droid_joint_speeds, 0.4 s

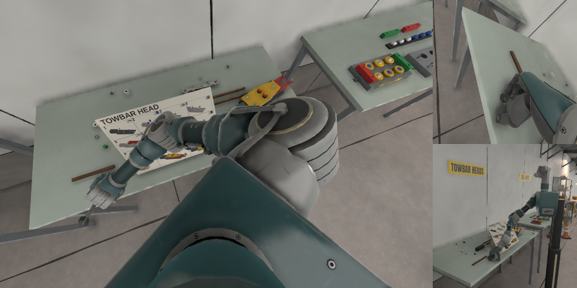R joints 50 -7 -101 61 -164 57 -99, 489 221 -4, 0 -1 -100, 96 27 0, 18, tips 16 24 107, 17 70 107, 6 43 75, -10 40 66, -21 39 59. Torso joints 887. Base. Head -49 69. Camera 90 -43 732, 23 -27 -93, -76 -65 0

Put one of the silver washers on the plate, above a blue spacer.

[0.00, -0.01, 0.00, -0.02, 0.00, -0.01, 0.00, 0.87, 0.002, 0.013, -0.001, 0.000, -0.011, 0.001, 0.000, 0.000, 0.000, 0.000, 0.000, 0.000, 0.000, 0.000, 0.000, 0.000, 0.000, 0.000, 0.000, 0.00, 0.00]
